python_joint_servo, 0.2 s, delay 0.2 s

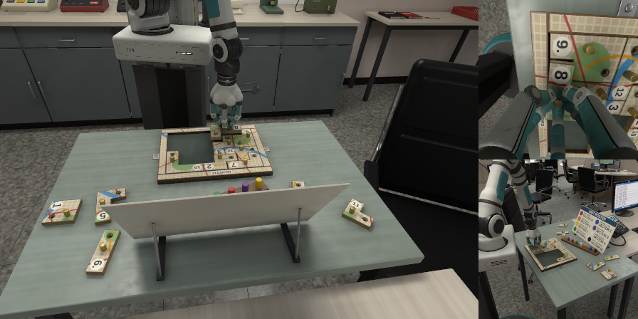R joints -52 29 133 0 17 90, 285 288 55, 0 0 -100, 78 -62 0, 7, tips 0 -11 146, 10 -3 147, 6 10 146, -7 10 147, -11 -4 146. Torso joints 725. Base. Camera 1134 364 568, -79 -2 -62, -6 100 4
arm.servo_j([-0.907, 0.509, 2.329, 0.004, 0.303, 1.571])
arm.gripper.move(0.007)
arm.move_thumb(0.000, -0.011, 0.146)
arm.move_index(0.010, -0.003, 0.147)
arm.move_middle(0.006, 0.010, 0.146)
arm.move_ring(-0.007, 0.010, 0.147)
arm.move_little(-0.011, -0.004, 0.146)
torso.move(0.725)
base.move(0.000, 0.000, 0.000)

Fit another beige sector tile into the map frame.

arm.servo_j([-0.924, 0.512, 2.346, -0.095, 0.258, 1.614])
arm.gripper.move(0.000)
arm.move_thumb(0.000, 0.004, 0.137)
arm.move_index(-0.012, 0.003, 0.132)
arm.move_middle(-0.005, -0.008, 0.133)
arm.move_ring(0.007, -0.008, 0.132)
arm.move_little(0.008, 0.004, 0.132)
